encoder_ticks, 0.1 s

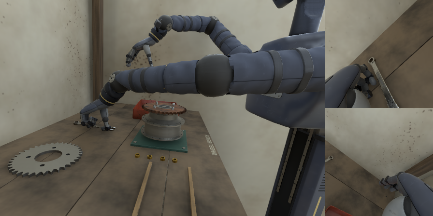R joints -24 135 28 104 98 -53 56, 563 -320 252, 0 0 -100, 98 -21 0, 96, tips 15 -12 123, 21 106 124, 4 106 125, -13 107 122, -28 104 102. L joints 82 -9 -95 37 67 -49 35, 711 -99 -3, 0 0 -100, -94 34 0, 30, tips 16 -16 107, 16 -78 107, 6 -43 74, -10 -40 66, -22 -39 59. Torso joints 638. Base. Camera 546 513 246, -13 -96 -23, -99 11 8
1770,3584,2368,3226,3166,1445,2681,96,15,-12,123,21,106,124,4,106,125,-13,107,122,-28,104,102,2977,1950,969,2464,2816,1492,2443,30,16,-16,107,16,-78,107,6,-43,74,-10,-40,66,-22,-39,59,638,0,0,2048

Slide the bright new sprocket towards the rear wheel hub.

1770,3584,2368,3226,3166,1445,2681,96,15,-12,123,21,106,124,4,106,125,-13,107,122,-28,104,102,2981,1952,971,2469,2816,1488,2444,30,16,-15,107,16,-79,107,6,-43,73,-10,-40,66,-22,-39,58,638,0,0,2048
